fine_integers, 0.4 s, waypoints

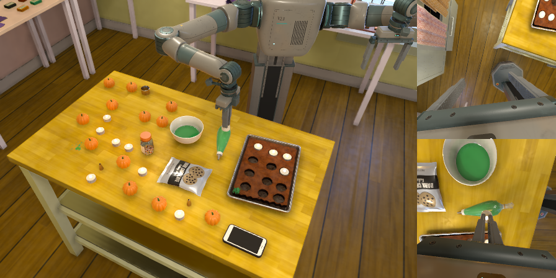R 563 -315 110, 0 0 -100, -87 50 0, 8. L 426 324 325, 0 0 -100, 0 -100 0, 128. Base. Camera 1629 -406 1075, -71 1 -71, 0 100 2
56341,-31518,10999,-15722,27137,1,836,42553,32386,32498,-31394,1,-14,12800,0,0,0

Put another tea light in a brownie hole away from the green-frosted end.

56664,-31440,10752,-15753,27183,0,734,43015,32407,32309,-31405,-2,27,12800,5372,-1016,1954
